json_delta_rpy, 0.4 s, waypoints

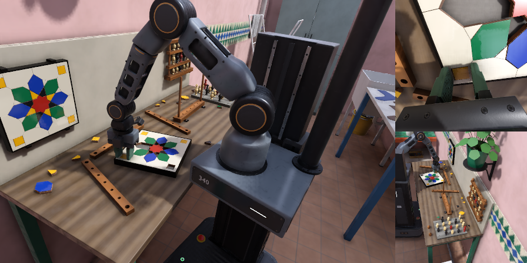R 202 -394 37, 0 -1 -100, -43 90 -1, 34. Base. Camera 616 210 561, -71 -49 -50, -61 79 10

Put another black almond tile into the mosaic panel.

{"arm": {"position": {"x": -6.1, "y": -17.1, "z": 14.7}, "grip": 0.35}}
